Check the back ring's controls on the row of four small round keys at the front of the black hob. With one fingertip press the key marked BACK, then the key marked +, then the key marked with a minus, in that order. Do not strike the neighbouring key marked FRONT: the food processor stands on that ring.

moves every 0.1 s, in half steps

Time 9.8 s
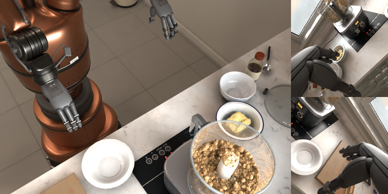C554 R444669361500600500556500417081t513490603i518589604m503590605r489590602e386581429 L512661440501600500443500582081t513510603i518411604m503411605r489410602e461572513

hold
Lt506497501i500497499m500499500
Lt531478501i501492497m500492499r500497499
Lt549452489i503479488m500481496r499489496
Lt544430472i504473481m500470487r497477487
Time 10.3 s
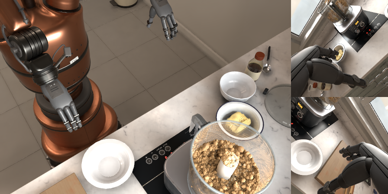C554 R444669361500600500556500417081t513490603i518589604m503590605r489590602e386581429 L512661440501600500443500582078t540493604i519403601m503402605r489406601e461572513

Lt512423460i504476481m500471483r496474483
Lt490444467i502486486m500483489
Lt482469482i501497497m500492493r498492493
Lt489491496i501500500r499497497
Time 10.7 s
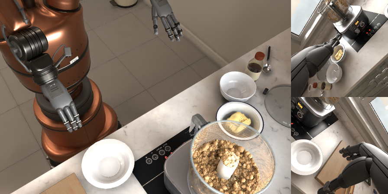C554 R444669361500600500556500417081t513490603i518589604m503590605r489590602e386581429 L512661440501600500443500582027t554418565i522381584m503375590r485381585e461572513

Lt495501505i501507507m500523514r500509507
Lt491509511i502516513m501570511r503549517
Lt485514513i501523516m501589478r506583495
Lt480514511i502515510m501568454r506576461
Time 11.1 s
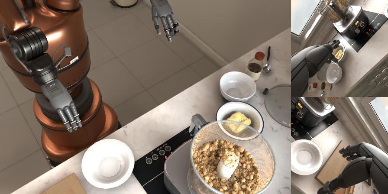C554 R444669361500600500556500417081t513490603i518589604m503590605r489590602e386581429 L512661440501600500443500582000t543423574i524395596m504439601r488426601e461572513

Lt485510505i501510505r504542449
Lt491504501i500506502
Lt496502499
Lt499503501m500499495r500500496
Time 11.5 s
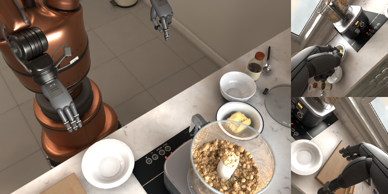C554 R444669361500600500556500417081t513490603i518589604m503590605r489590602e386581429 L512661440501600500443500582000t528432579i524407601m504467558r492468551e461572513

L499506490t500503501
L500516474r500500499
L500530452
L501542434
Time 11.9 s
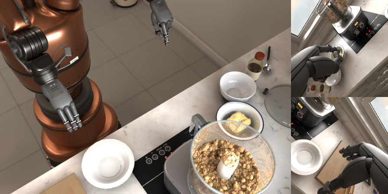C554 R444669361500600500556500417081t513490603i518589604m503590605r489590602e386581429 L512664435500600500443500582000t528434580i524408602m504466554r492469549e462574507

L501550421
L499554415
L498558411
L498560411
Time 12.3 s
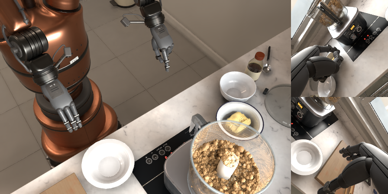C554 R444669361500600500556500417081t513490603i518589604m503590605r489590602e386581429 L512676417500600500443500582000t528434580i524408602m504466554r492469549e466581487

L497564415
L497566417
L497570419
L496572423
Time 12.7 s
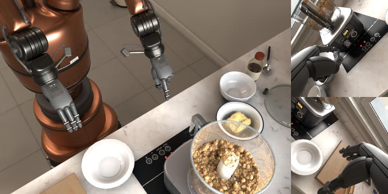C554 R444669361500600500556500417081t513490603i518589604m503590605r489590602e386581429 L512691398500600500443500582000t528434580i524408602m504466554r492469549e467594469

L497578429
L499582435
R500498502 L499582445
L500580456
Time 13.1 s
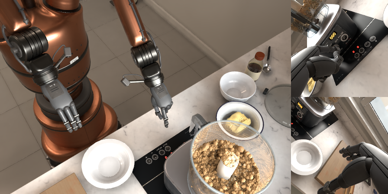C554 R444669361500600500556500417081t513490603i518589604m503590605r489590602e386581429 L511708384500600500443500582000t528434580i524408602m504466554r492469549e467612455

L502570468
L503558480
L501544490
L501532496
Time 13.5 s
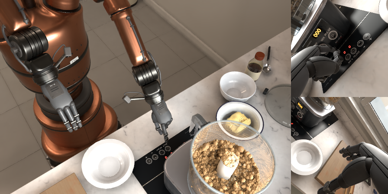C554 R444669361500600500556500417081t513490603i518589604m503590605r489590602e386581429 L512721379500600500443500582000t528434580i524408602m504466554r492469549e468626450

L500518498500500500500
hold
L500500500
hold
hold
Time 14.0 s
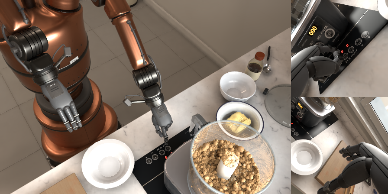C554 R444669361500600500556500417081t513490603i518589604m503590605r489590602e386581429 L512724379500600500443500582000t528434580i524408602m504466554r492469549e468628450

L504512501
L508534501
L508544501
L504536501
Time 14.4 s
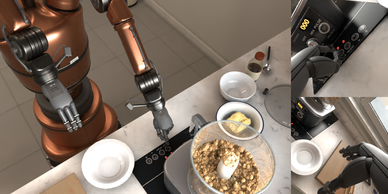C554 R444669361500600500556500417081t513490603i518589604m503590605r489590602e386581429 L513731379500600500443500582000t528434580i524408602m504466554r492469549e469634449

L502522500
L500516500
L500502502i500501501
L500480502
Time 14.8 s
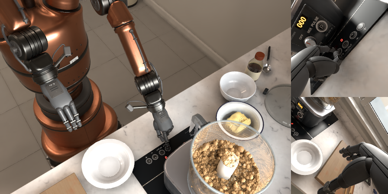C554 R444669361500600500556500417081t513490603i518589604m503590605r489590602e386581429 L513732379500600499443501582000t528434580i524407602m504466554r492469549e470636449

L500474500
L498482500
Li500499500
hold
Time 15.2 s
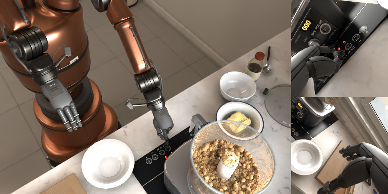C554 R444669361500600500556500417081t513490603i518589604m503590605r489590602e386581429 L513729379500600500443500582000t528434580i524408602m504466554r492469549e469633449

hold
L489494492
L468488480
L446488464
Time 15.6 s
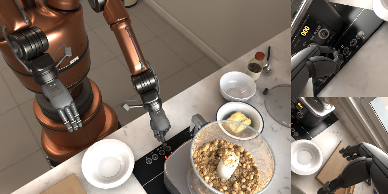C554 R444669361500600500556500417081t513490603i518589604m503590605r489590602e386581429 L509728376500600500443500582000t528434580i524407602m504466554r492469549e467632448

L431494454
L435504455
L452514467
L474522482
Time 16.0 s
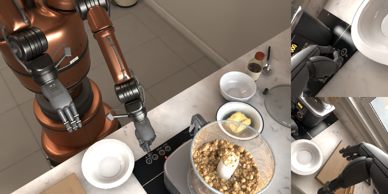C554 R444669361500600500556500417081t513490603i518589604m503590605r489590602e386581429 L497729367500600500443500582000t528434580i524407602m504466554r492469549e456634442

L491524495
L498522500
L500516500i500499499
L500502502
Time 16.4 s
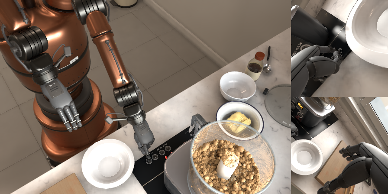C554 R444669361500600500556499417081t513490603i518589604m503590605r489590602e386581429 L497733367500600499443501582000t528434580i524407602m504466554r492469549e455638441

L500482502
L500474500i500502500
hold
L498494502
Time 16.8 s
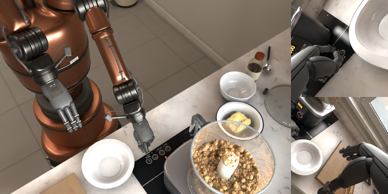C554 R444669361500600500556500417081t513490603i518589604m503590605r489590602e386581429 L496729367500600500443500582000t528434580i524408602m504466554r492469549e455635441

hold
hold
L509498505
L522494515
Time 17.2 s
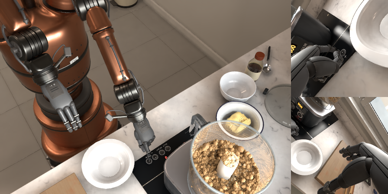C554 R444669361500600500556500417081t513490603i518589604m503590605r489590602e386581429 L498729368500600500443500582000t528434580i524408601m504466554r492469549e456635442

L528498520
L524504517
L513514510
L503520504
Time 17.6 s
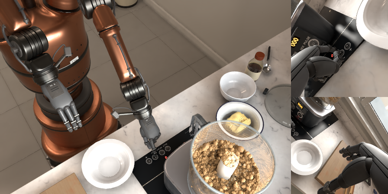C554 R444669361500600500556500417081t513490603i518589604m503590605r489590602e386581429 L502731371500600500443500582000t528434580i524408601m504466554r492469549e460635443

L500522502
L500518500
L500500500i500501501
L500482502
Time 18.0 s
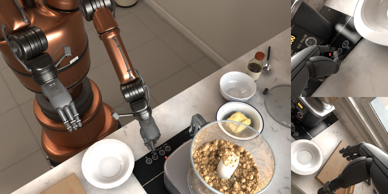C554 R444669361500600500556500417081t513490603i518589604m503590605r489590602e386581429 L502732371500600500443501582000t528434580i524408602m504466554r492469549e460637443

L500474500i500501501
hold
L498494502i500499500
hold
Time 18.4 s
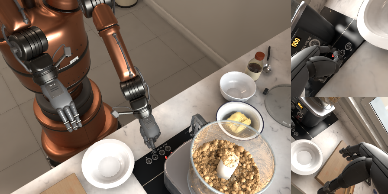C554 R444669361500600500556500417081t513490603i518589604m503590605r489590602e386581429 L502729371500600500443500582000t528434580i524408602m504466554r492469549e460634444

hold
L501484504
L501458510
L501430520
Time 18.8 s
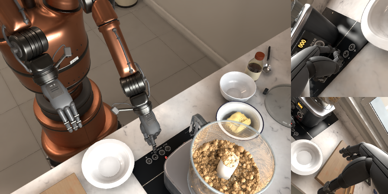C554 R444669361500600500556500417081t513490603i518589604m503590605r489590602e386581429 L502723372500600500443500582000t528434580i524408602m504466554r492469549e460630444

L506410533
L512400542
L520400549
L520412547
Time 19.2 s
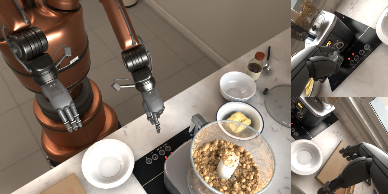C554 R444669361500600500556500417081t513490603i518589604m503590605r489590602e386581429 L505703381500600500443501582000t528434580i524408602m504466554r492469549e461610452

L519430541
L516448530
L509466519
L505482511
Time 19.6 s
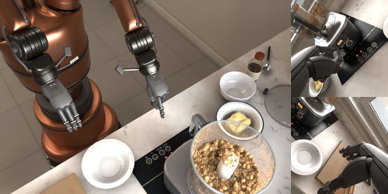C554 R444669361500600500556500417081t513490603i518589604m503590605r489590602e386581429 L508693387500600500443500582000t528434580i524408602m504466554r492469549e463600460

hold
L500498502
hold
hold
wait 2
